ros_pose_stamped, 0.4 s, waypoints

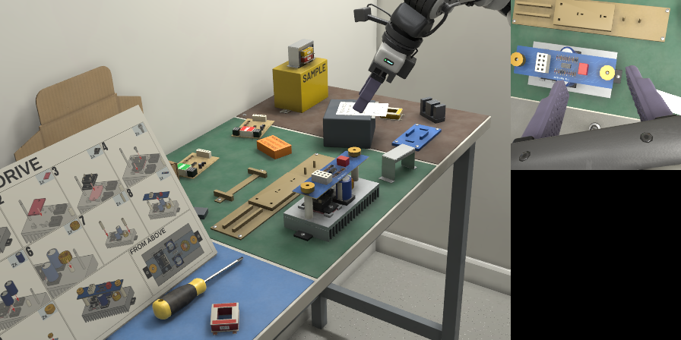R 522 260 214, 36 34 -87, 69 -73 0, 61. Base. Camera -439 995 697, 79 -41 -46, -49 -87 -7
pose: {position: {x: 0.5223, y: 0.2597, z: 0.2142}, orientation: {x: -0.898, y: -0.358, z: -0.239, w: 0.095}}
gripper: {position: 0.0611}
base: {forward: 0.0000, left: 0.0000, turn_left: 0.000}

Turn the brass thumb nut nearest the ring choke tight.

finished: true
